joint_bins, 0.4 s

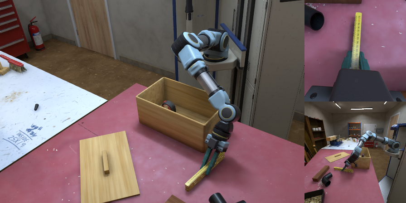R joints 41 69 54 81 78 -60 -81, 869 -356 21, 37 -46 -81, -78 -63 -1, 16. Torso joints 740. Camera 1618 -561 896, -82 3 -57, 9 99 -8

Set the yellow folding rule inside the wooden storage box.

126 112 135 121 151 108 126 1 128
